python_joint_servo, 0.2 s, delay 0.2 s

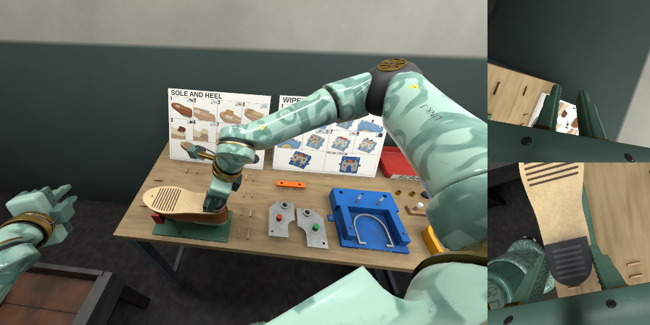R joints 98 35 -113 113 -121 60 7, 439 -82 968, 17 29 -94, 86 -51 0, 54. L joints 18 37 -23 119 24 -64 144, 556 251 1024, 91 -8 -40, 40 -5 91, 22. Torso joints 386. Base. Head -24 46. Camera 124 -33 1424, 64 -29 -72, -41 -91 0
right.servo_j([1.708, 0.616, -1.973, 1.977, -2.109, 1.042, 0.130])
right.gripper.move(0.054)
left.servo_j([0.318, 0.653, -0.404, 2.084, 0.413, -1.126, 2.518])
left.gripper.move(0.022)
torso.move(0.386)
base.move(0.000, 0.000, 0.000)
head.move(-0.421, 0.799)

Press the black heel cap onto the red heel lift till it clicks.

right.servo_j([1.710, 0.617, -1.972, 1.978, -2.105, 1.044, 0.127])
right.gripper.move(0.066)
left.servo_j([0.318, 0.652, -0.404, 2.083, 0.412, -1.125, 2.518])
